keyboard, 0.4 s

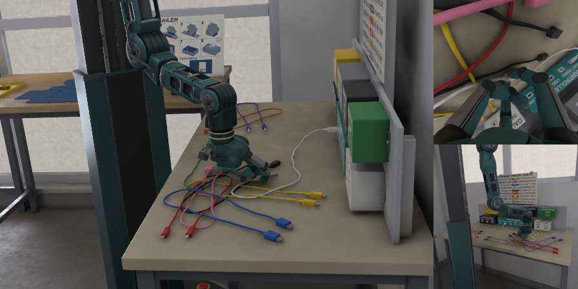R 65 545 1283, 57 77 30, 68 -64 35, 21, tips 0 29 107, 12 7 150, -11 7 150. Base. Camera 554, -2 33 94, 100 7 0

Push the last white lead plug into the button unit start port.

> d3 r3 w3 x15 thumb 0 0 -1
